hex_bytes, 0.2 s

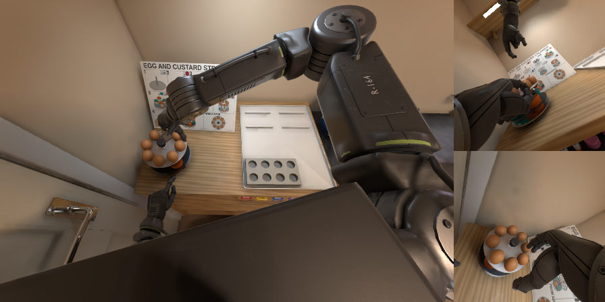R -165 392 289, 1 100 0, -83 0 56, 60, tips 12 3 105, 20 75 105, 5 76 105, -8 34 55, -18 33 50. L -195 554 144, 15 77 62, 10 61 -79, 0, tips 28 -65 79, 24 -92 102, 4 -33 53, -8 -32 50, -19 -32 46. Base. Head -15 60. Camera 631, 0 87 50, 100 0 0

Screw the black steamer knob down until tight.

done
